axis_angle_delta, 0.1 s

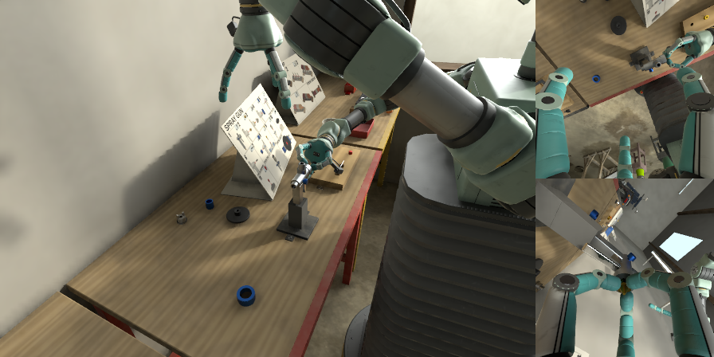R 456 -16 165, 6 100 1, -20 0 98, 12, tips 0 -15 131, 13 4 131, -11 10 131. L 517 125 432, 0 0 -100, 0 -100 0, 142, tips 0 82 147, 71 -41 147, -71 -41 147. Base. Camera 243 695 644, 36 -74 -57, -92 -40 -6

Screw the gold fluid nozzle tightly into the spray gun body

right position: 0.1 0.0 0.0; rotation: 0.07 1.00 0.00 41.5; gripper: 0.0; thumb: 0.0 0.9 -0.6; index: -1.5 -0.1 -0.9; middle: 0.9 -1.4 -0.9
left position: 0.0 0.0 0.0
